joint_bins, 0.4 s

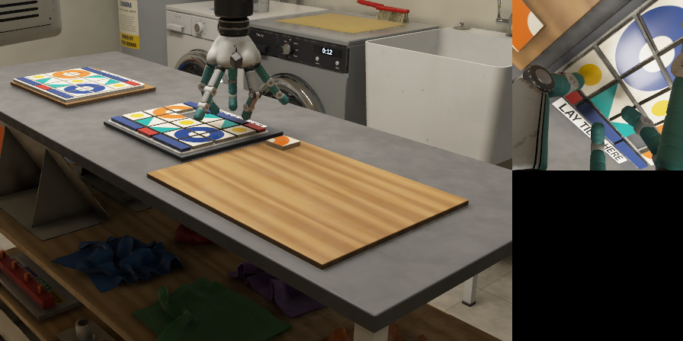R joints 4 59 85 0 36 -77, 653 -40 59, 0 0 -100, 30 95 0, 58, tips 0 -37 147, 113 -36 129, 22 30 147, -21 30 147, -105 -34 136. Torso joints 868. Base. Camera -452 -782 436, 79 49 -36, 53 -85 1

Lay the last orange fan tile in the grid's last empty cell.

156 130 125 128 129 97 94 128 128 128 128 128 128 128 128 128 128 128 128 128 128 128 128 128 128 128
